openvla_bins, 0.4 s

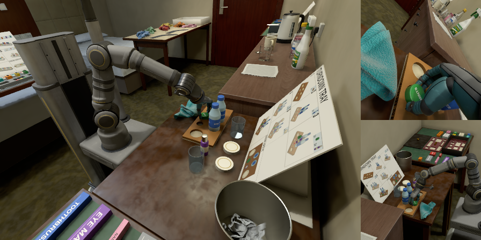R 114 -26 802, 10 82 57, 81 -40 44, 33, tips 12 12 104, 18 58 105, 3 57 106. Base. Camera 481, -7 -81 -58

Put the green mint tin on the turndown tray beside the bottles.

127 113 117 128 128 128 132 128 124 128 128 133 128 128 133 128 128 128 128
